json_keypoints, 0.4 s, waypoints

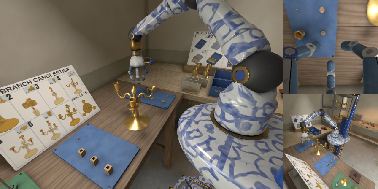R 582 -93 946, -2 1 -100, 33 95 0, 48, tips 0 -32 147, 28 16 146, -28 16 146. Base. Camera 65 452 1274, 58 -64 -50, -76 -65 -5
{"arm": {"points": [584.2, -93.6, 1065.9, 571.2, -125.1, 945.8, 593.5, -60.4, 945.9], "thumb": [0.0, -32.3, 146.6], "index": [27.7, 16.2, 146.3], "middle": [-28.0, 15.9, 146.4]}, "base": [0.0, 0.0, 0.000]}

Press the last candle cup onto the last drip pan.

{"arm": {"points": [598.3, -197.0, 1005.9, 587.1, -229.9, 886.1, 609.4, -165.5, 885.7], "thumb": [0.0, -31.6, 146.0], "index": [28.0, 15.9, 146.1], "middle": [-28.7, 16.3, 146.9]}, "base": [0.0, -0.1, 0.000]}
